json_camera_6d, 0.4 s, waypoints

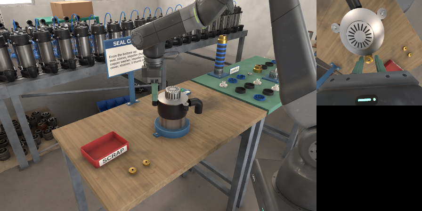R -13 -39 843, 1 88 48, 0 48 -88, 33. Camera 534, -1 -87 -49
{"arm": {"position": [-0.013, -0.039, 0.843], "rotation": [1.000, -0.008, -0.004, 0.000, 0.481, -0.877], "gripper": 0.033}}

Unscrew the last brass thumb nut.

{"arm": {"position": [-0.012, -0.039, 0.843], "rotation": [0.997, -0.045, 0.062, 0.076, 0.479, -0.875], "gripper": 0.000}}
